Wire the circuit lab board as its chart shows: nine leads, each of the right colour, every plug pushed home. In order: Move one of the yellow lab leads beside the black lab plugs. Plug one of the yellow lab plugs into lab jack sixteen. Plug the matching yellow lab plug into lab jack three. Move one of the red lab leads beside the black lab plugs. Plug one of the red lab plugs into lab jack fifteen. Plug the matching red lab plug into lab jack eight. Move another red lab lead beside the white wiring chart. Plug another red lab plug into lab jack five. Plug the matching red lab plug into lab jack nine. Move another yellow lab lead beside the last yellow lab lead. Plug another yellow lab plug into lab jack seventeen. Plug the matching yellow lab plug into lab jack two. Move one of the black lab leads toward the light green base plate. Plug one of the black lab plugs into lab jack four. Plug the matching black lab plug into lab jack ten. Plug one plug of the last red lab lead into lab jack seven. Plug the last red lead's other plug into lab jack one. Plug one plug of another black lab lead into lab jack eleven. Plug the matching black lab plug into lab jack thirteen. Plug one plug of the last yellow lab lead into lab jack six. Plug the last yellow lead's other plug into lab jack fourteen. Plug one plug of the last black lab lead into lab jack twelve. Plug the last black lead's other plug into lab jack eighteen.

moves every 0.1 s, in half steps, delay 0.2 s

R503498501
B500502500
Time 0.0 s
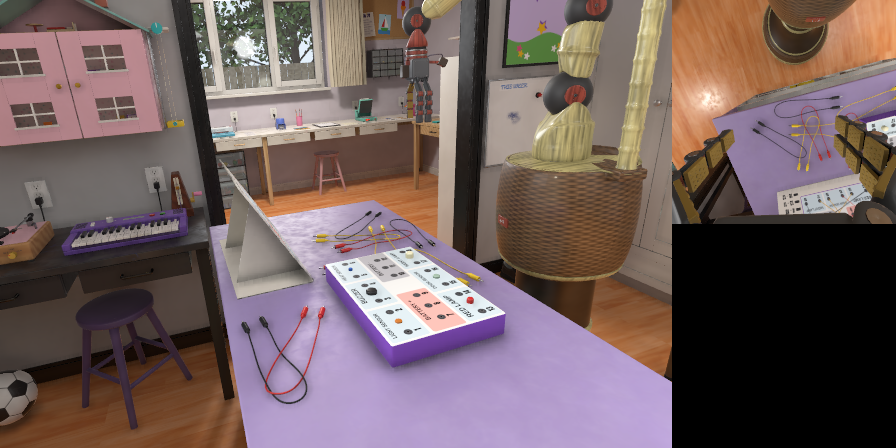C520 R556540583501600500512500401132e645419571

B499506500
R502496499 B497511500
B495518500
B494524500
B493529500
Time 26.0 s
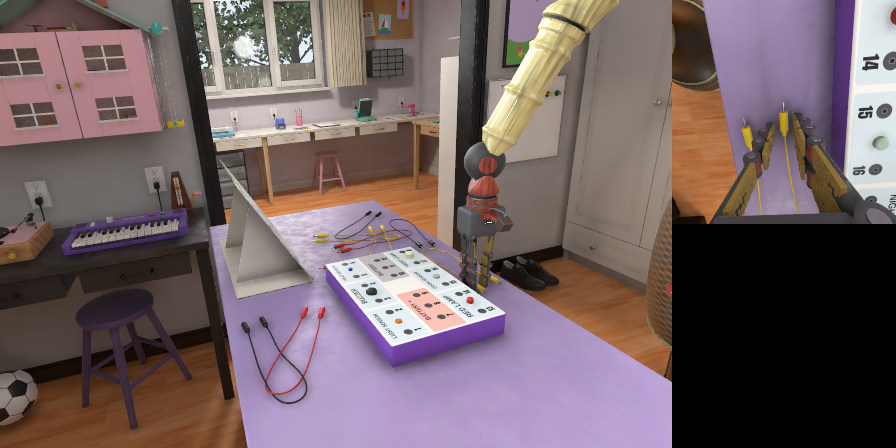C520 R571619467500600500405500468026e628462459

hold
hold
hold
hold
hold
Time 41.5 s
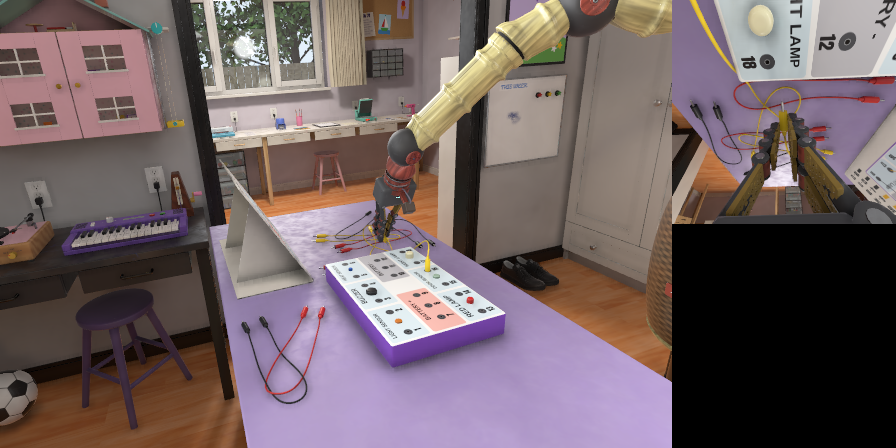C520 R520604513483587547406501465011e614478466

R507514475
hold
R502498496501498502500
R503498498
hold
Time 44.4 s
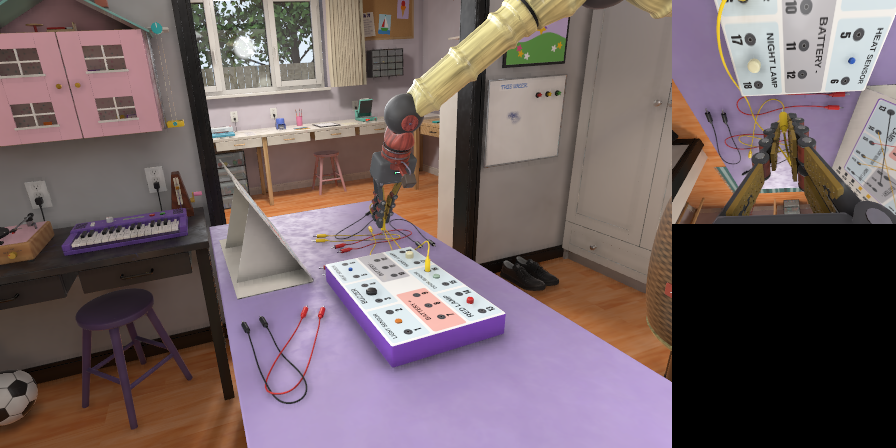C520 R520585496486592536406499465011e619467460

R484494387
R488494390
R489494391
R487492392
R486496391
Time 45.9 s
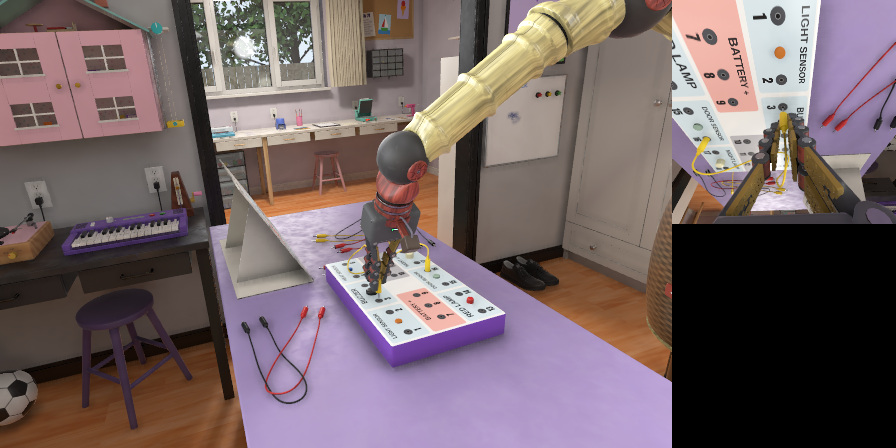C520 R511598438487592537406500465011e611481429

hold
hold
R503496505
R501496506
hold
hold
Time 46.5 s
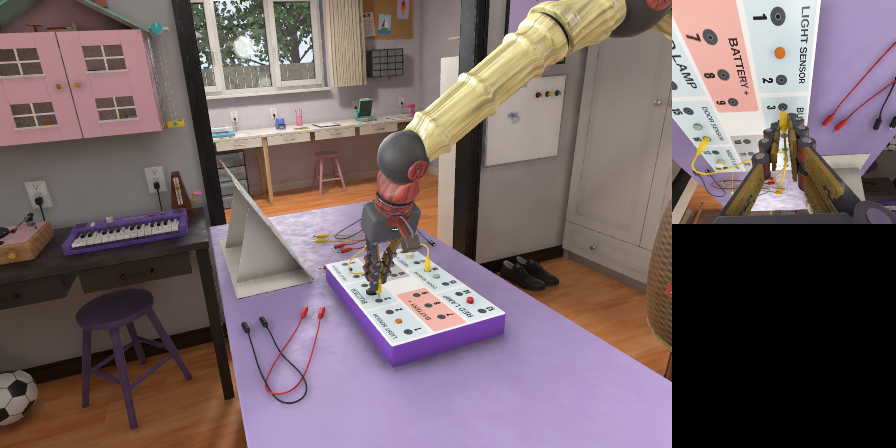C520 R512597438486592537406500465011e611481429

hold
R504500502497500499500
R502504503495500499500
R502506503
R502506503
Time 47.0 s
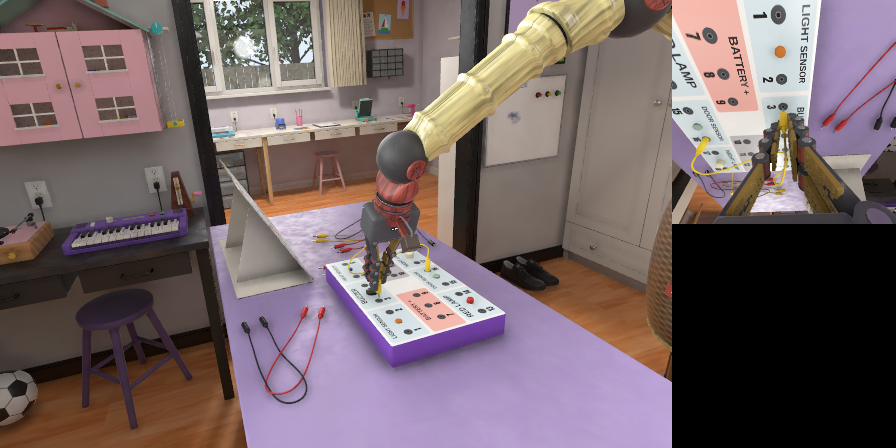C520 R512598438487593536406500465011e611481430

R504506502
R504506502
hold
hold
hold
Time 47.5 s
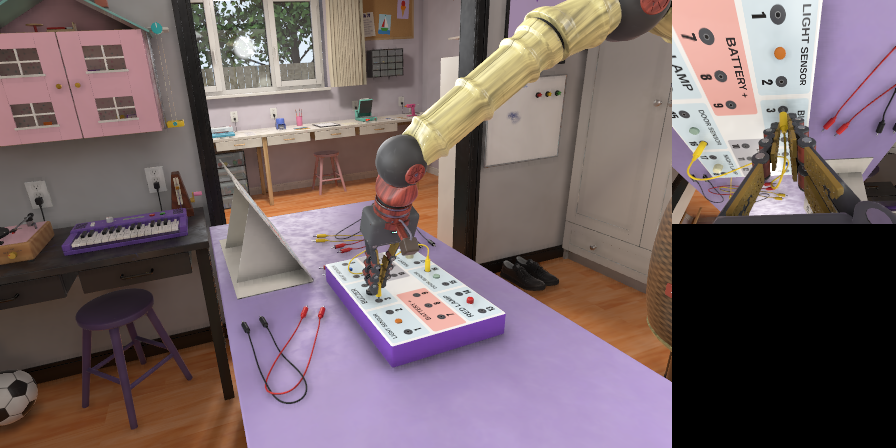C520 R511600438487593535406500465011e611482430

R502508503
R504514502
R504520502
R504520502
R505524504497500499500
R504526507496500498500
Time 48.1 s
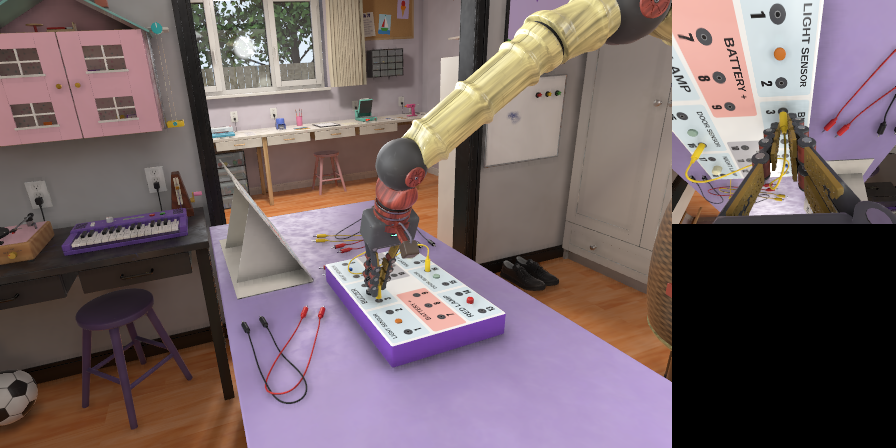C520 R511601438487593535406500465011e610484430

R502524508494500497500
R502524508494500497500
R503518505500500500500
R504512502506500503500
R503510501506500503500
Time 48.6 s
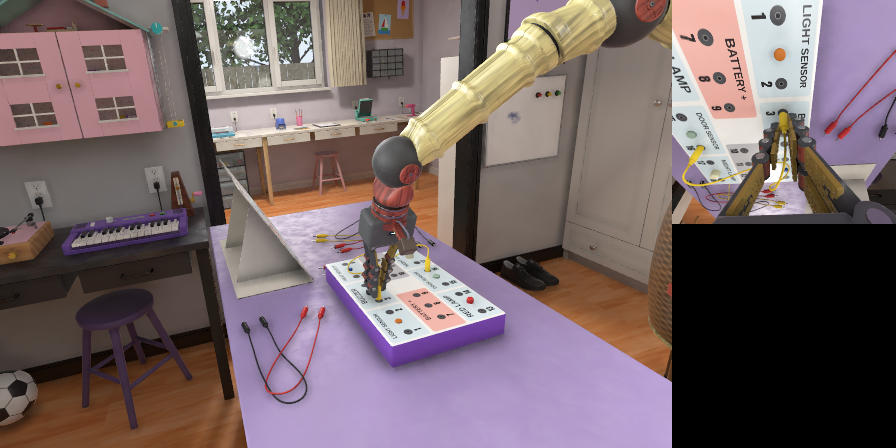C520 R511602438489594531406500465011e609485431

hold
hold
R504508502504500502500
R505508501506500503500
R506512499509500504500
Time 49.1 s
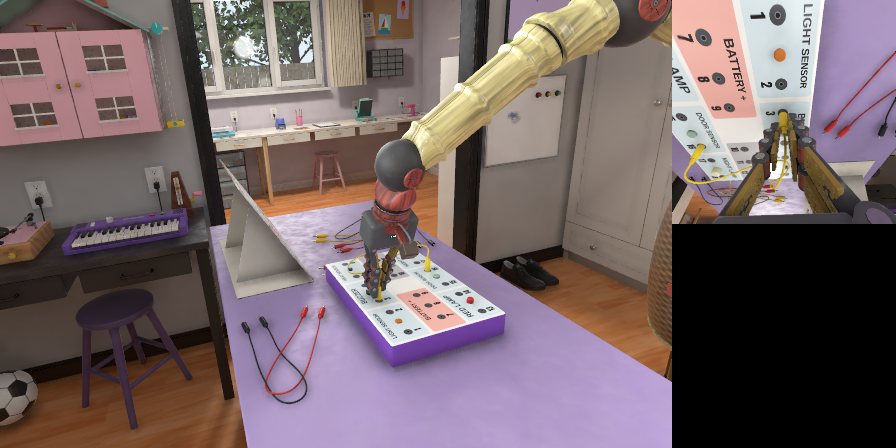C520 R511602438487593534406500465011e609485430

R506518499509500504500
R505522501503500501500
R504518507492500498500
R502516512485500495500
R501516513483500494500
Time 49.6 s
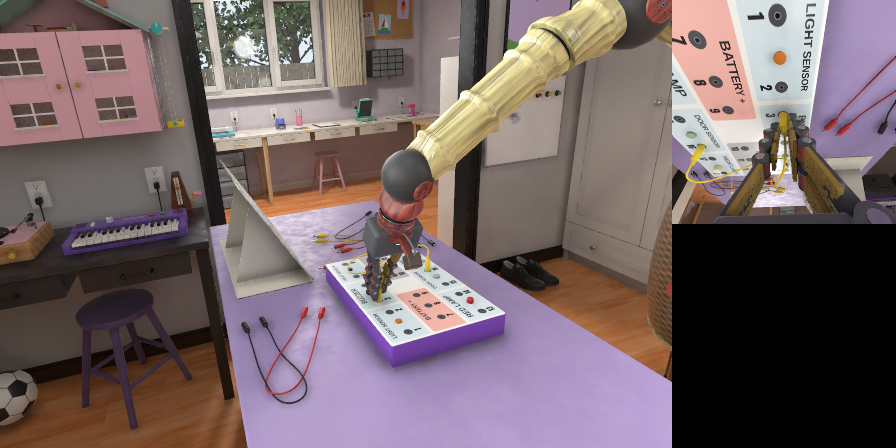C520 R511603438485591540406500465011e610486427

R501516513485500495500
R501514511491500496500
R503508505503502501500
R503502501512502505500
R503500501512500505500
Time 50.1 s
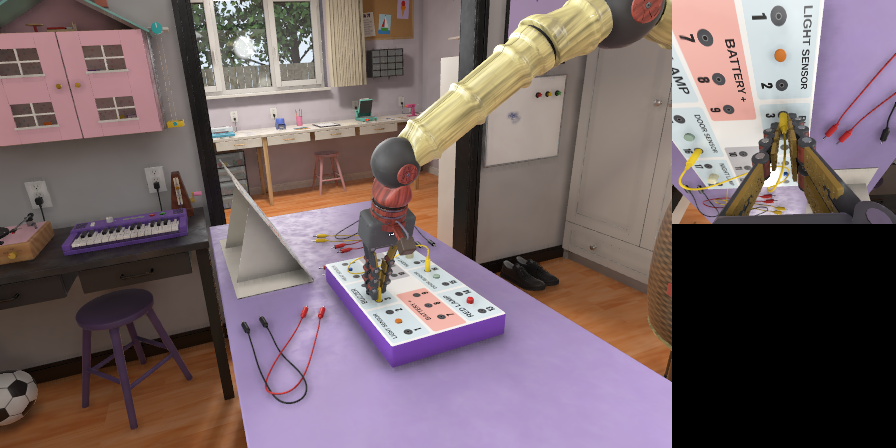C520 R511603438489595528406500465011e609485432

hold
hold
R503500505498500501510
hold
hold
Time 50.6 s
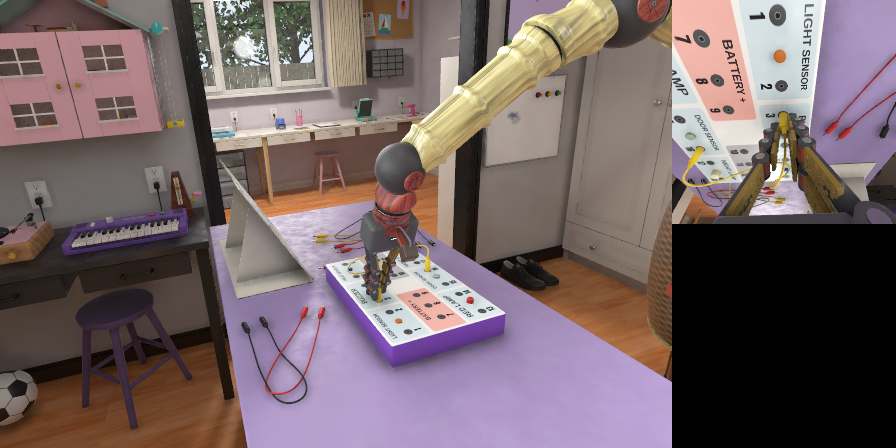C520 R511603438487593534406500465010e609485430

hold
R502500503
hold
R503492501
R507478496
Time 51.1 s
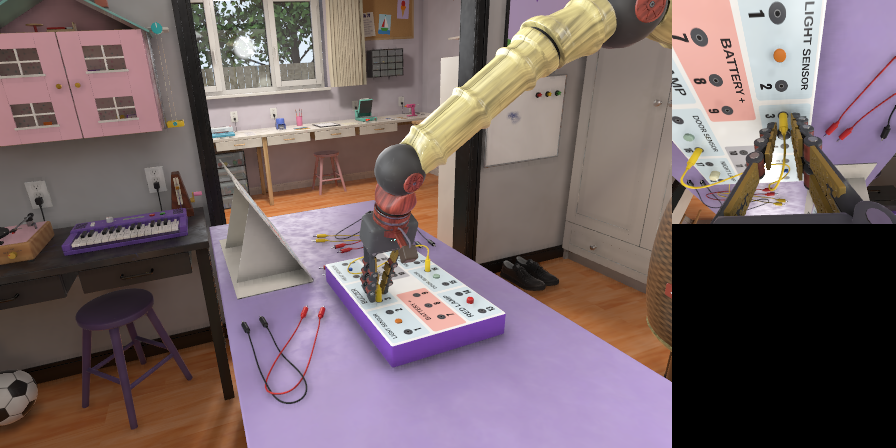C520 R511604438487593534406500465021e610485430

R508460491500500500505
R508444486497500499500
R506438487494500497500
R504434491484500493500
R503438498476500491500
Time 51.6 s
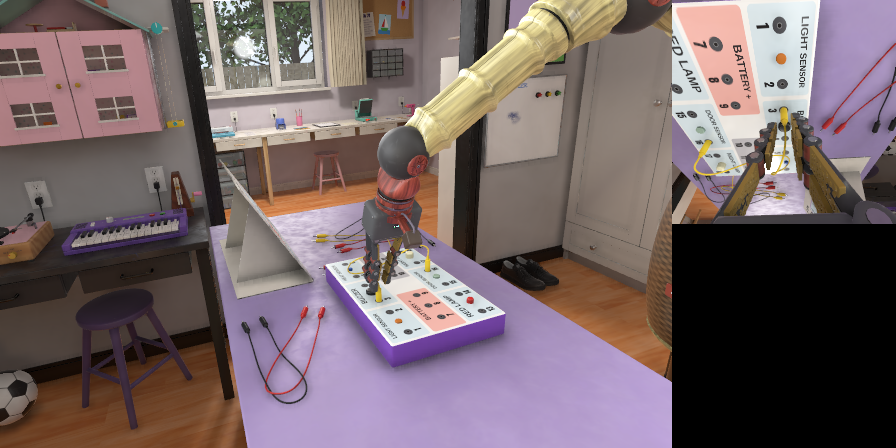C520 R512597436487593533406500465021e612480430

R501448502477500492500
R504466502483500494500
R501480502491500496500
hold
hold
